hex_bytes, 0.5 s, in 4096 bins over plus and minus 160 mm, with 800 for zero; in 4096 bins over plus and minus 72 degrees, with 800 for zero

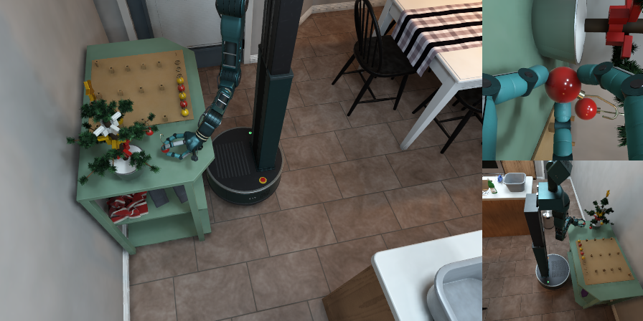R -295 1148 778, -96 24 -16, -29 -82 49, 33, tips 0 -25 152, 22 12 152, -22 13 152. Base. Camera 2048, 2 85 53, 100 -2 0

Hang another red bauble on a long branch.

C415959CC81892A450DFD800800800800800800800800800800800800
